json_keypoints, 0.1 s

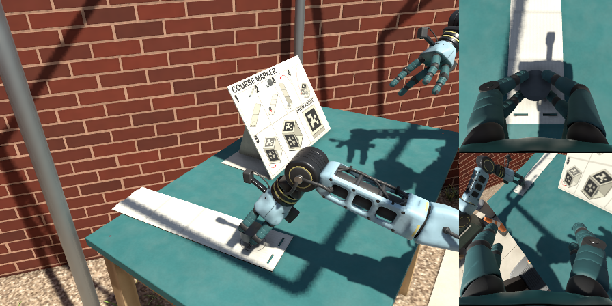R 441 -107 264, 37 68 -64, 66 -68 -33, 112, tips 19 -66 131, 19 66 131, -19 66 131, -19 -66 131. L 662 374 45, 53 2 -85, 4 -100 0, 18, tips 20 17 129, 19 -18 130, -19 -24 131, -19 24 130. Base. Camera 342 916 578, 50 -73 -47, -84 -54 -5
{"right": {"points": [396.4, -188.1, 340.6, 397.4, -62.6, 285.9, 484.1, -151.5, 242.0], "thumb": [18.6, -65.8, 131.2], "index": [18.6, 65.7, 131.2], "middle": [-18.6, 65.7, 131.2], "ring": [-18.6, -65.7, 131.2]}, "left": {"points": [598.5, 371.2, 146.7, 663.2, 354.6, 45.2, 661.7, 392.8, 45.2], "thumb": [19.8, 16.6, 129.2], "index": [18.6, -17.8, 129.8], "middle": [-18.6, -24.1, 130.7], "ring": [-18.6, 23.8, 130.4]}, "base": [0.0, 0.0, 0.000]}

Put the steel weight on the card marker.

{"right": {"points": [396.0, -188.3, 340.6, 397.0, -62.8, 286.0, 483.8, -151.7, 242.1]}, "left": {"points": [596.8, 371.2, 142.7, 661.2, 362.1, 41.2, 660.3, 385.5, 41.2], "thumb": [18.7, -10.6, 114.1], "index": [19.6, 23.2, 100.8], "middle": [-17.6, 20.9, 103.7], "ring": [-17.6, -21.2, 102.4]}}
